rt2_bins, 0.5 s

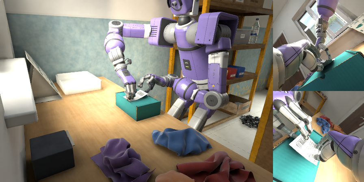R 441 -8 832, 0 0 -100, -5 100 0, 23, tips 14 27 124, 21 65 125, 4 65 125, -12 66 122. L 356 -11 856, 84 13 -52, -53 0 -85, 34, tips 15 -22 124, 24 -71 125, 6 -71 125, -10 -40 66. Base. Camera 870 729 1155, -51 -80 -33, -85 53 2

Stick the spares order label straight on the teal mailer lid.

0 117 128 127 128 128 128 201 129 128 128 128 128 128 128 128 128 128 128 128 128 128 128 128 128 128 165 128 128 128 128 128 128 128 128 128 128 128 128 128 128 128
